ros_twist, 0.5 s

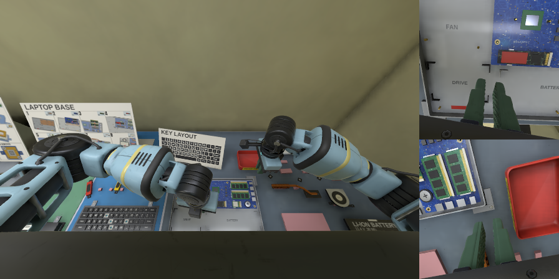R 433 -196 92, 0 0 -100, 100 0 0, 12. L 297 32 66, 0 0 -100, -18 -98 0, 12. Base. Head 0 50. Camera 171 -1 587, 64 0 -77, 0 -100 0

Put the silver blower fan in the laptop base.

right_twist: {linear: {x: -0.014, y: -0.063, z: -0.005}, angular: {x: 0.00, y: 0.00, z: 0.31}}
right_gripper: {position: 0.056}
left_twist: {linear: {x: 0.004, y: 0.056, z: 0.021}, angular: {x: 0.00, y: 0.00, z: 0.00}}
left_gripper: {position: 0.012}
cmd_vel: {linear: {x: 0.000, y: 0.000}, angular: {z: 0.000}}
head: {pan: 0.00, tilt: 0.00}
